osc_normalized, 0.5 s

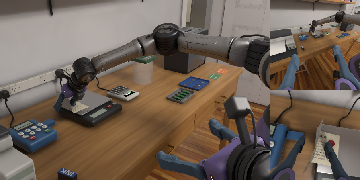R 685 -531 834, 42 -40 -82, -76 -65 -7, 59. L 406 121 1064, 29 -91 -29, -89 -36 26, 100. Camera 563 507 1341, -14 -91 -40, -99 15 1

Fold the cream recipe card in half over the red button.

[-0.007, 0.007, -0.070, -0.103, 0.121, -0.014, -0.07, 0.000, -0.001, 0.000, 0.000, 0.000, 0.000, -1.00]
